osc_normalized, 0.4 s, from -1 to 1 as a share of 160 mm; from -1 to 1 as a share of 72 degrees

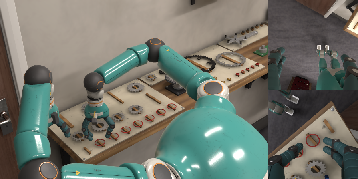R 476 -77 890, 1 1 -100, 85 52 1, 46, tips 0 -32 146, 12 31 147, -12 31 147. L 399 252 1105, 0 0 -100, 0 -100 0, 126, tips 0 75 145, 12 -74 147, -12 -74 147. Base. Camera -331 964 1913, 44 -72 -53, -87 -50 -5

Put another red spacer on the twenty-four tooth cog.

[-0.001, 0.004, -0.114, 0.000, 0.000, 0.000, 0.26, 0.000, 0.000, 0.000, 0.000, 0.000, 0.000, 0.000, 0.000, 0.000, 0.000, 0.000, 0.000, 0.000, 0.000, 0.000, -1.00, 0.000, 0.000, 0.000, 0.000, 0.000, 0.000, 0.000, 0.000, 0.000, 0.000, 0.000, 0.000]
